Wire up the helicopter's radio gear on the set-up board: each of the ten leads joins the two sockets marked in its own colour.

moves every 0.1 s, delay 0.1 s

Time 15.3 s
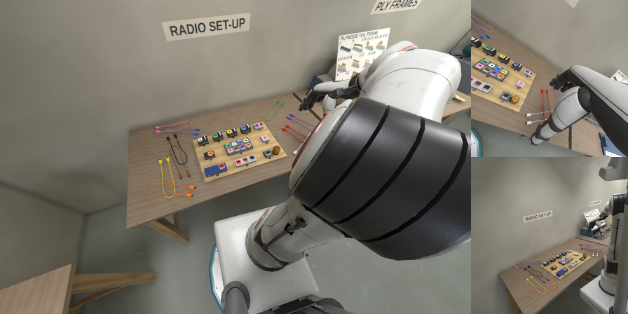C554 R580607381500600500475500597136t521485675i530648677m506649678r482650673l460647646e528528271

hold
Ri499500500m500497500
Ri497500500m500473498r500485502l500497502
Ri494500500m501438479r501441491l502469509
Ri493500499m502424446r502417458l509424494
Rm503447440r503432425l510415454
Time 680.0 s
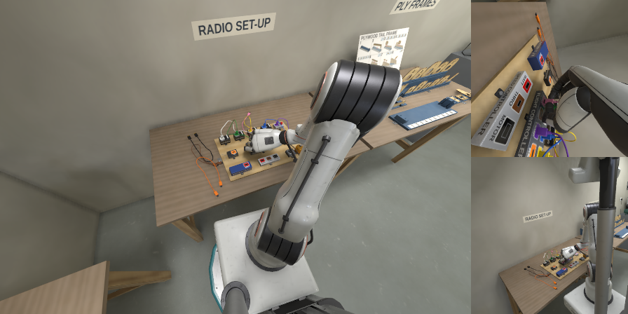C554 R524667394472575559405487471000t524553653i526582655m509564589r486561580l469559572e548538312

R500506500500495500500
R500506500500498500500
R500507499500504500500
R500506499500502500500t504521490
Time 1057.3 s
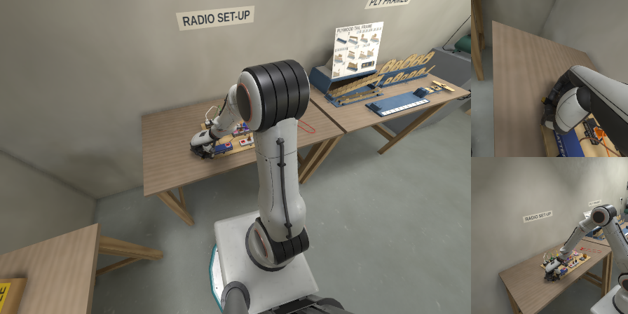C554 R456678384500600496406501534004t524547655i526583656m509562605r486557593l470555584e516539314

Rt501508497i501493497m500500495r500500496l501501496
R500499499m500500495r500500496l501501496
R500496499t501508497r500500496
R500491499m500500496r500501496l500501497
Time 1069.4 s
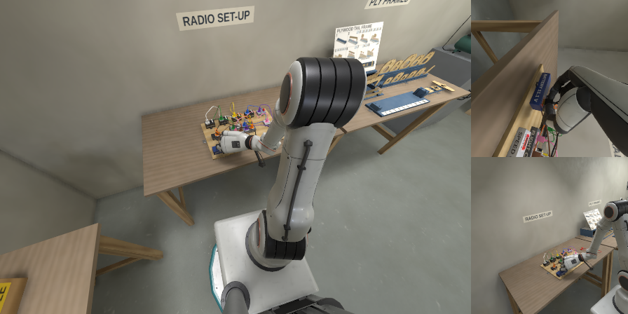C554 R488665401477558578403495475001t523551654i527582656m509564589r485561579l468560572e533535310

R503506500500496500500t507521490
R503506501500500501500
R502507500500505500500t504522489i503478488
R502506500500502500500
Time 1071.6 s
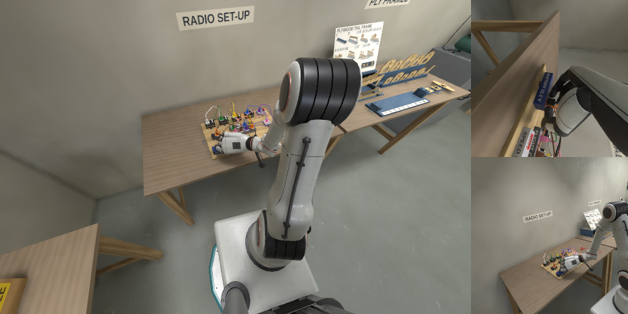C554 R488667401476558578404495474014t522543654i524595657m509561603r486558589l469556580e533537313

R500498499497503499500t504498502i501497500m500500502r500500503l501500502
R499494499493508499500i500497500l500500502
R498492499491512499500r500499502l500500502
R499492499491515499500
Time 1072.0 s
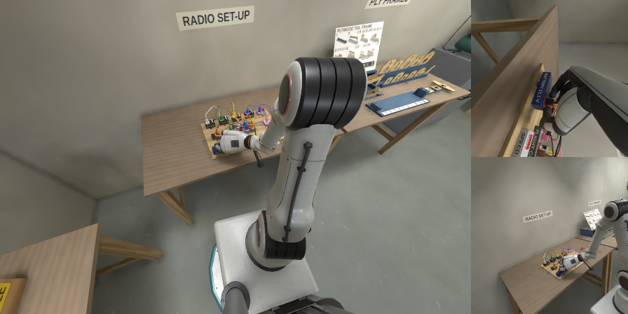C554 R488666401483563576402494482014t526541655i524592657m509561605r486558592l469556583e532535309

R500494500491517500500t499501499r500499502l501499501
R500494501492517500500t498501499l501499501
R500495501493517500500
R500496501495518501500m499501501
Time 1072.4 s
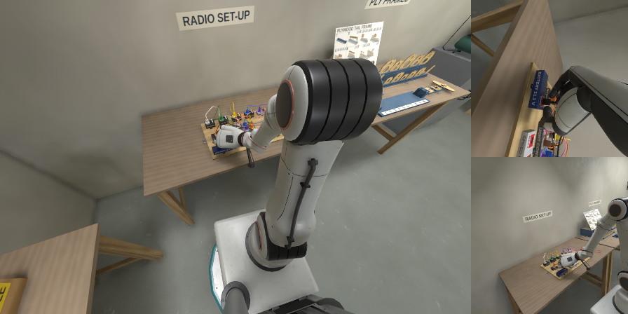C554 R489664401504574567401494512013t525542655i524591657m509561605r486557594l470555585e528531298

R500498500496517501500
R499499500497516501500
R499499500498515501500
R500499500499514500500
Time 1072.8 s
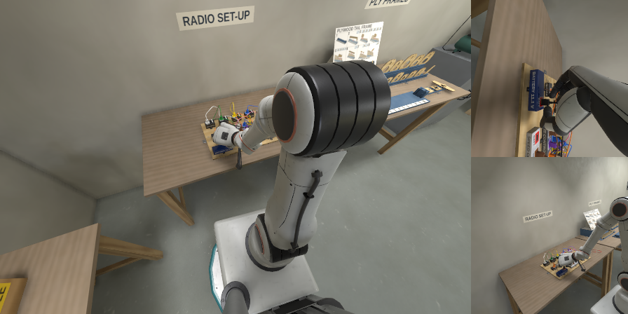C554 R490664401518578560407494537013t524542655i524591657m508562605r486557594l470555585e526530294

R500499500499514500500
R500499500499513500500
R500499500500512500500m500500501
R500499500500512499500
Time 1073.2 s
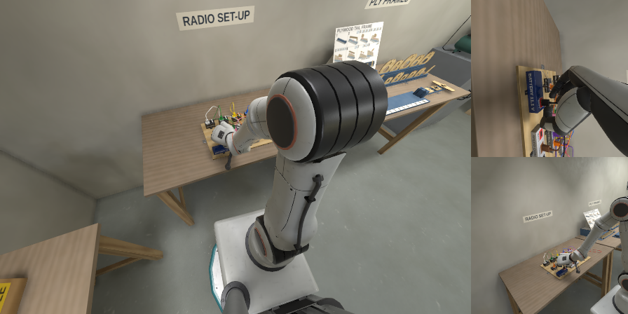C554 R490664400529579554415495553013t524542655i524591657m508562605r486557594l470555585e525530292

R500499500500512499500
R500499501501512499500
R501500501501513499500
R501500500500513499500m501501500
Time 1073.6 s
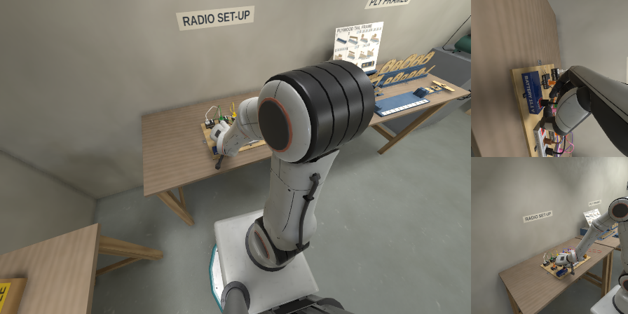C554 R490663400539578548426495567013t524542655i524591657m508562606r486557594l470555585e522530293

R500499500500514498500
R500500500500516497500
R500500500500517497500
R500500500500517497500m499500501
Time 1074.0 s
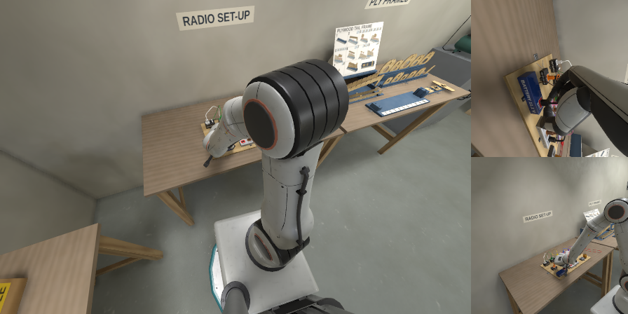C554 R491663400552577536446497584013t524542655i524591657m510562605r486557594l470555585e516532297

R501500501500516496500
R501500501500516496500
R501500500500511497500
hold
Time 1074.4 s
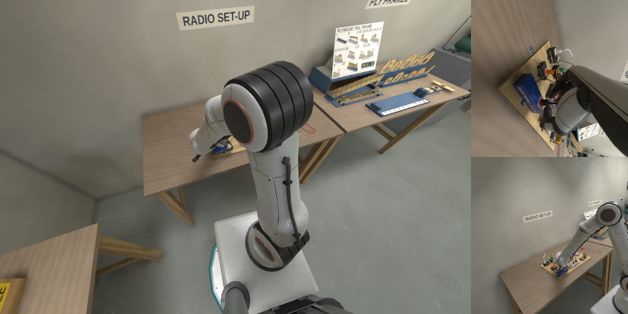C554 R491664399562575524464500593013t524542655i524591657m509562606r486557594l470555585e511534300

hold
R501499500500500500500i500500499
Rm500500499
hold
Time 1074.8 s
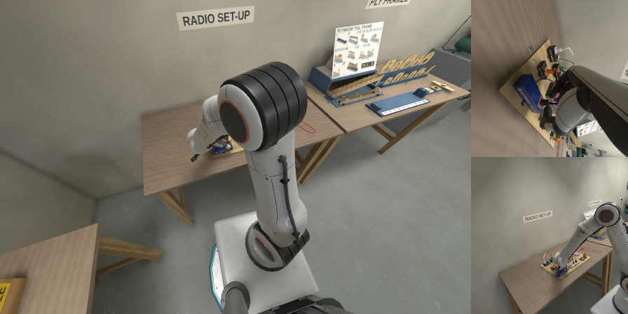C554 R491664399563574523465500594013t524542655i525591656m509562605r486557594l470555585e510535302

hold
R502501498t500501500
R503503497t500506500i501494501
R502504498t500503500i500497501
Rt501505498i501495498m500500499r500500498l500501499
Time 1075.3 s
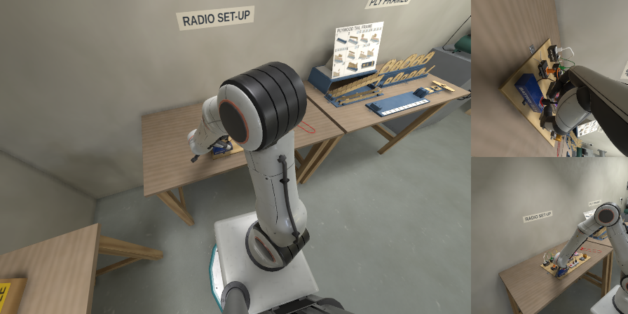C554 R492664399563574523465500594009t524545655i525588657m509562605r486557594l470555585e510535302

Rt500499500i500498500m500500501r500500499l501500500
R502500499t500502500i500496500
Rt500502501i500496501m500500501r500500501l500500501
Rt500504500i501496500
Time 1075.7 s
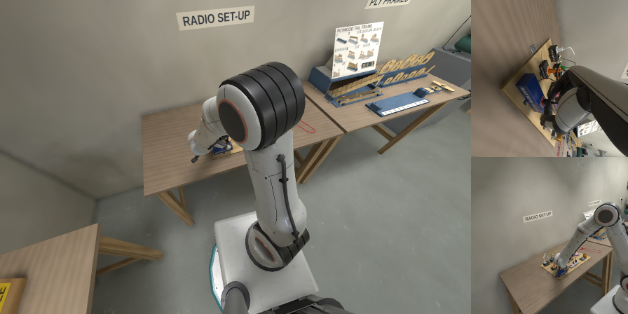C554 R492665399563574523465500594004t525548655i525584657m509562605r486557594l470555585e509535302

R501500500t500504500i500497500
Rt500505498i501494498m500500499r500500499l501500499
Rt499500500i500498500m500500501r500500499l501500500
Rt500499500m500500501
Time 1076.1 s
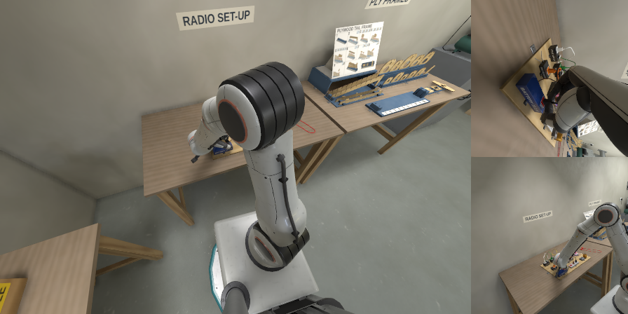C554 R492665399563574523465500594000t524551654i526581657m509562605r486557593l470556584e509535302

Rt501508497i501492496m500500498r500500498l500500498
Rt502517492i503483491m500500495r500500496l500500496
Rt503522488i504478486r500500496l501501496
Rt503522488i504479487m500500495r500500496l501501496
R501499499i504479487m500500496r500500496l501501496
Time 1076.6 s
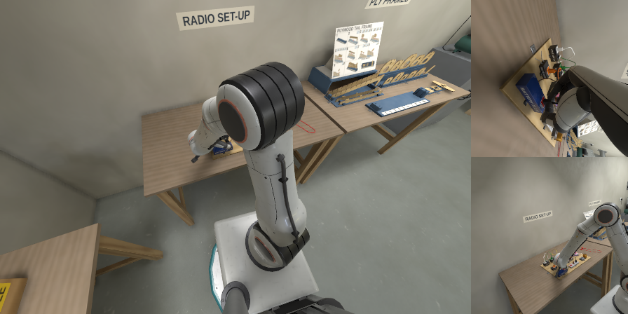C554 R492665399563574523465500594000t525553654i526579656m509562601r486557590l470556581e509535302

R501498499m500500496r500501496
R501497499i503478487m500500496r500501496l500501497
R501496499t503522488m500500496r500501496l500501497
R501494499m500500496r500501496l500501497
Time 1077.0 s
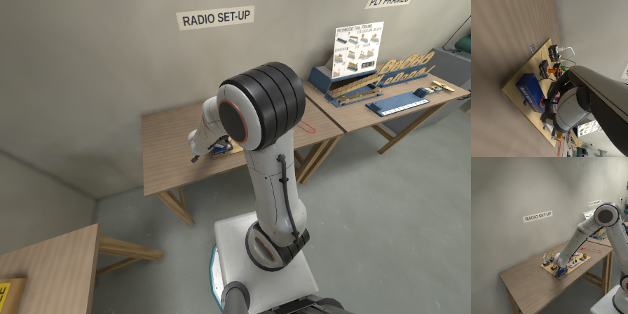C554 R492665399563574523465500594000t525554654i527579657m509562596r486558585l470557577e509535302

R501492499t503523488i504477486m500500496l500501497
R501491500t502523487m500501496r499502498
R501490500
R501489499
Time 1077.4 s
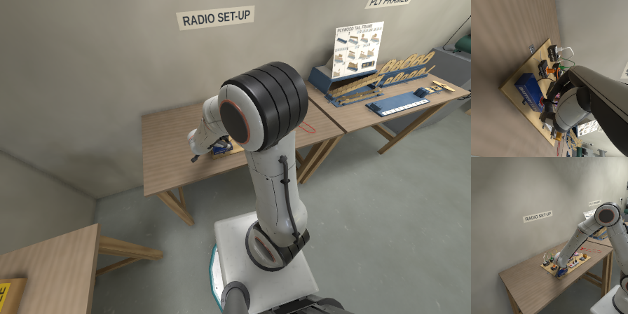C554 R492663399563574523465500594000t525554655i526579657m509563590r486559581l469559573e511534300

R501489499t503524487m500501499r500502499l500501499
R501491499
R501495500
hold
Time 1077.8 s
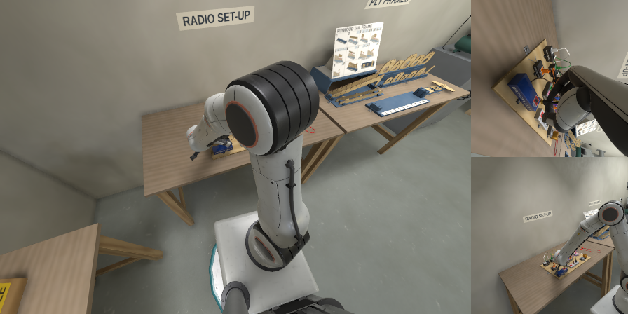C554 R492659399563574523465500594000t524554655i526579658m509564589r486561580l469560572e512533298

hold
R501499499
hold
hold
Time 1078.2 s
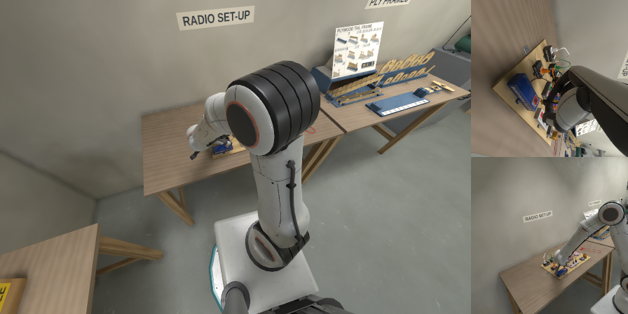C554 R492659399563574523465500594000t524554655i526579658m509565589r486561580l469560572e512533298

hold
hold
hold
hold
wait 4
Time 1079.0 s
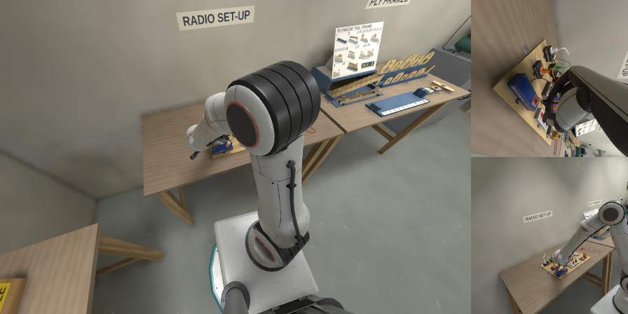C554 R492659399563574523465500594000t524554655i526579658m509565589r486561580l469560572e512533298

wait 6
R494493500
R487485501
R479478503
R474474504
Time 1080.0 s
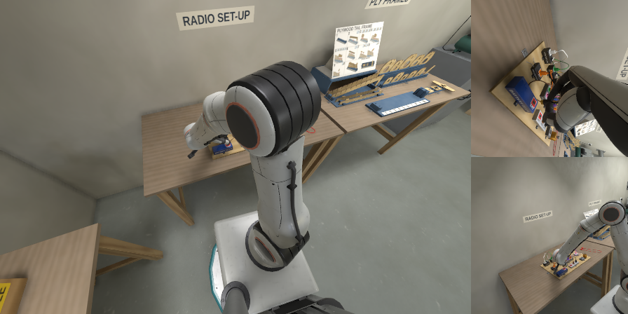C554 R489656399563574523465500594000t524554655i526579658m509565589r486561580l469560572e512533297

R473473506
R473473508
R473475512
R473475515
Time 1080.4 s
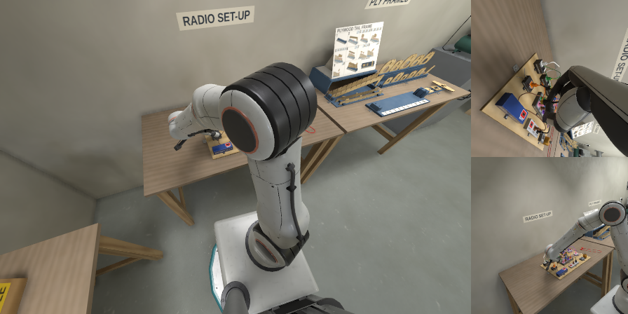C554 R475643402563574523465500594000t523554655i526579658m509564589r486561580l469560572e509534297

R475475518
R477474519
R482471518
R487467515501500500500
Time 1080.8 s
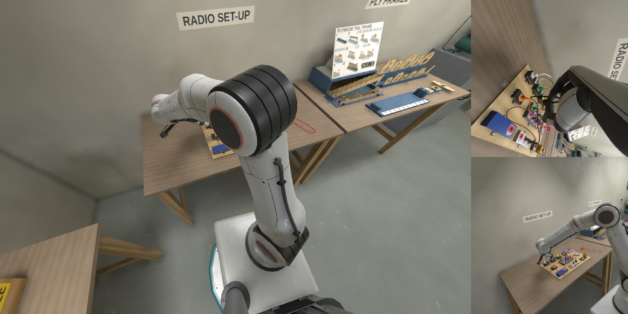C554 R465634409563574522466501594000t523554655i526579658m509564589r486561580l469560572e506536300

R494462510
R500461506
R505463503
R506466502
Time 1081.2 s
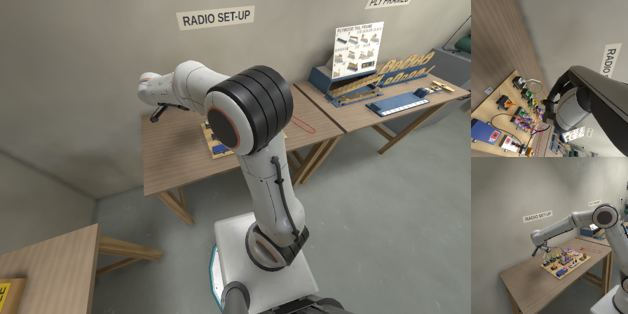C554 R462617415563574523466500594000t523554655i526579658m509564589r486561580l469560572e507535300

R505473501
R504481500
R503490500
hold
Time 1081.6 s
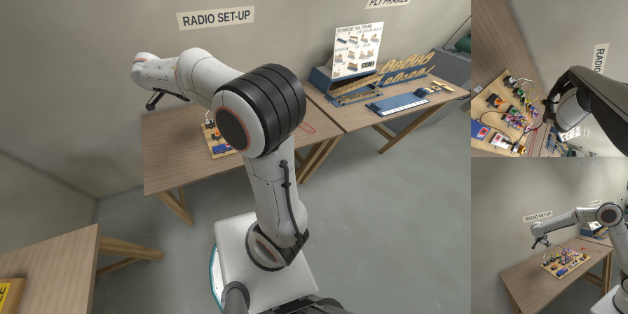C554 R463606415563574523465500594000t523554655i526579658m509564589r486561580l469560572e509534298

hold
hold
hold
R515499503
R530498509
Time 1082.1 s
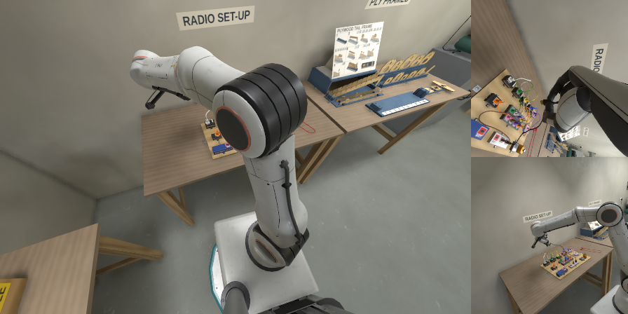C554 R463606415563574523465500594000t523554655i526579658m509564589r486561580l469560572e509534298

R544497513501501500500
R551497515
R554498516502501500500
R555499516503502500500
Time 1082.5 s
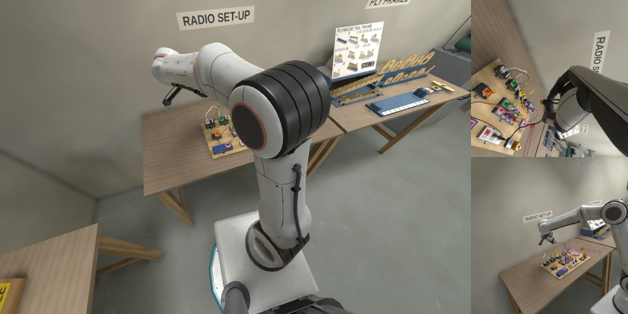C554 R480606421564574523466500594000t523554655i526579658m509564589r486561580l469560572e515532296

R555502515503502499500
R554505515503502499500
R553509514503502499500
R553512512503502498500
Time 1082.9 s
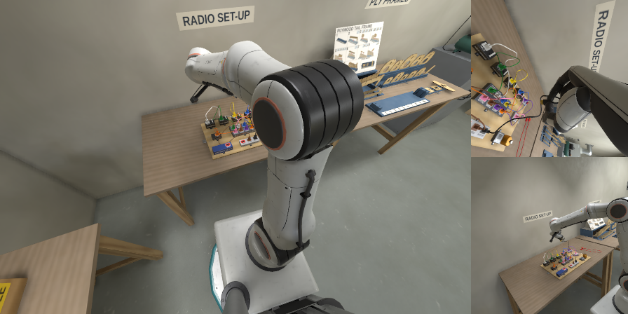C554 R503607428565573523469497595000t523554655i526579658m509564589r486561580l469560572e521531294

R552515511504502498500
R551519510504502499500
R549524506503502499500
R546528502503502499500
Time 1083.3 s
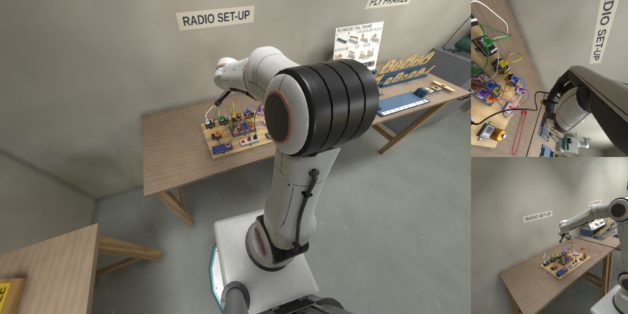C554 R526614434567571524473493596000t523554655i526579658m509564589r486561580l469560572e525531295

R539531497504502499500
R532533491503502498500
R524537485503502498500
R518539482
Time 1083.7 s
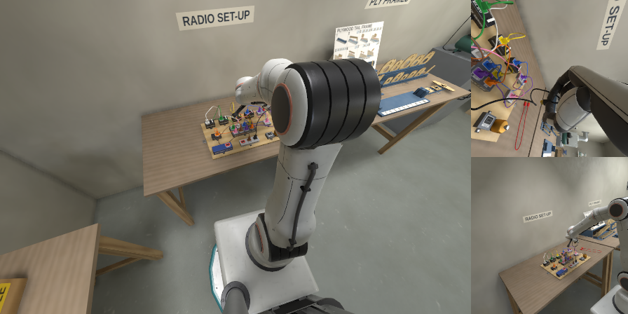C554 R546630433569568524476489597000t523554655i526579658m509564589r486561580l469560572e527531299

R514541481502501499500
R512542482502502499500
R509544484
R507542487
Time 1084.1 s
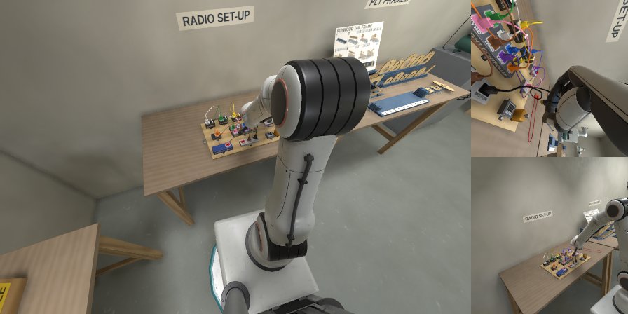C554 R551646426570567525478487597000t523554655i526579658m509564589r486561580l469560572e527533303

R505535490
R503525493
R502512496
hold
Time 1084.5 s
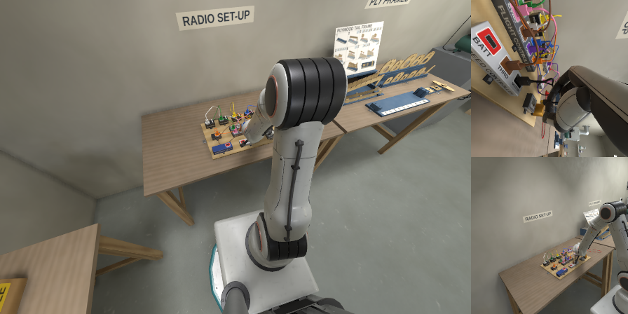C554 R553661422570567525478486597000t523554655i526579658m509564589r486561580l469560572e527536312

hold
hold
R501501500503499502500
R502504500505499503500
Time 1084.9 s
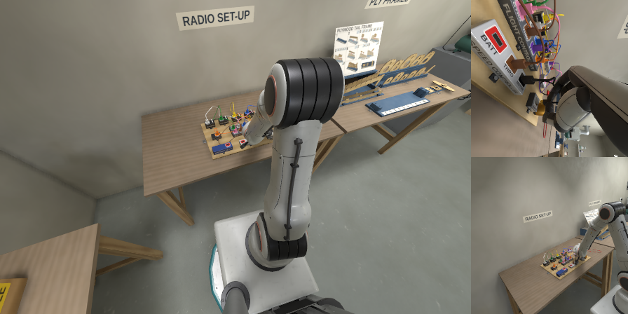C554 R554662422569567527478485596000t523554655i526579658m509564589r486561580l469560572e527537313

R502506500505499503500
R501504500504498503500
R500503499
R501503499
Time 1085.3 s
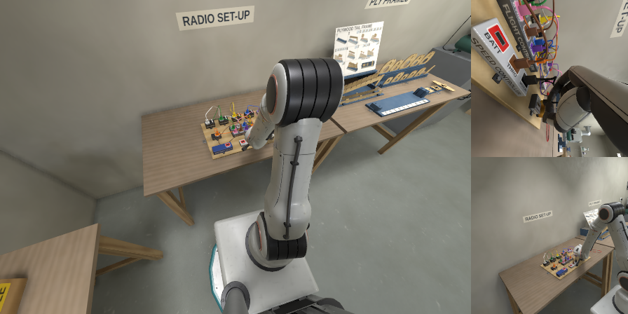C554 R554665422566568532477479595000t523554655i526579658m509564589r486561580l469560572e528537314

R501504500
R500504499
hold
hold
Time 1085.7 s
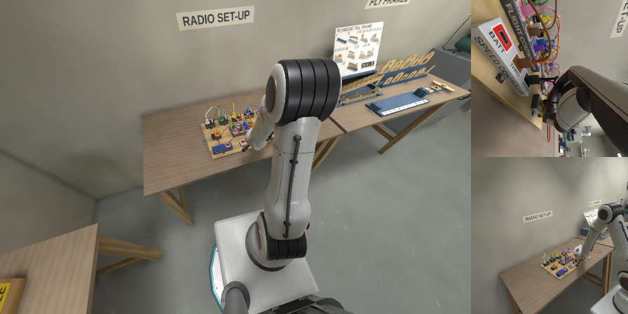C554 R554666422566568532476478595000t523554654i526579658m509564589r486561580l469560572e528538316

R501500499
R501498500
R500496500
R500495499
hold
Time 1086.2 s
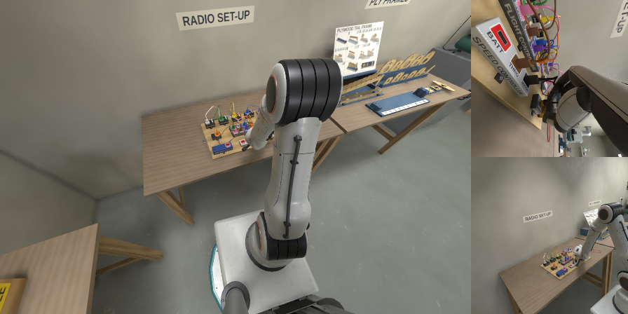C554 R554665422566568532477479595000t523554655i526579658m509564589r486561580l469560572e528538314

R501499497
R501501498
R500502499
R500504499
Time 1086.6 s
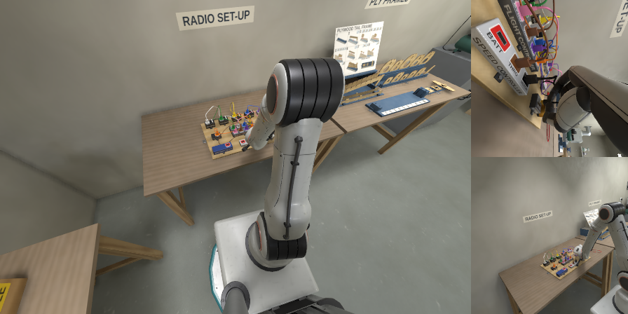C554 R554665422566568532476479595000t523554655i526579658m509564589r486561580l469560572e528538315

R500504499
hold
hold
R501500499
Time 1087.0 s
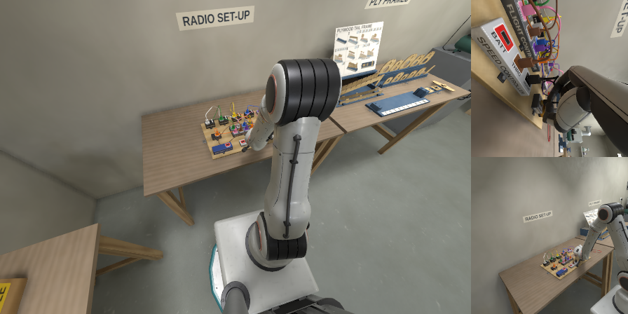C554 R554666422566568532477478595000t523554654i526579658m509564589r486561580l469560572e528538316

R501498500
R500496500
R500494500
R501496500
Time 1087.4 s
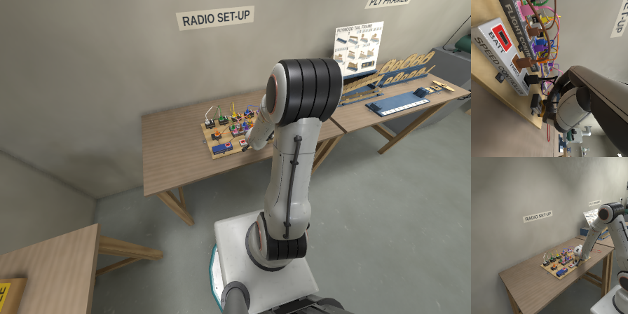C554 R554665422566568532477479595000t523554655i526579658m509564589r486561580l469560572e528537314

hold
R501501500
R501503499
R501504499
